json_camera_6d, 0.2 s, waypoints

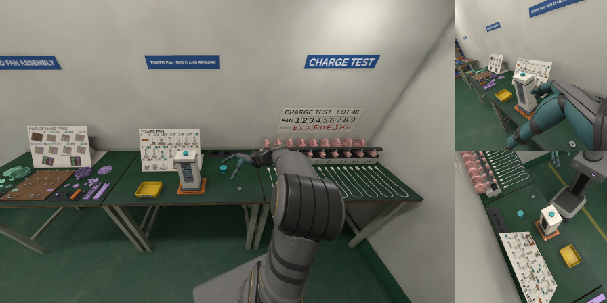R 3 75 637, -72 68 17, -36 -56 75, 81, tips 13 -10 103, 20 89 104, 6 90 105. Base. Camera 776, 0 -80 -60
{"arm": {"position": [0.003, 0.075, 0.637], "rotation": [-0.599, -0.476, -0.644, -0.358, -0.560, 0.747], "gripper": 0.081, "thumb": [0.013, -0.010, 0.103], "index": [0.020, 0.089, 0.104], "middle": [0.006, 0.090, 0.105]}, "base": [0.000, 0.000, 0.000]}

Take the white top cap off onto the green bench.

{"arm": {"position": [0.004, 0.075, 0.636], "rotation": [-0.599, -0.476, -0.644, -0.358, -0.560, 0.747], "gripper": 0.081, "thumb": [0.013, -0.010, 0.103], "index": [0.020, 0.089, 0.104], "middle": [0.005, 0.090, 0.105]}, "base": [0.003, 0.003, -0.005]}
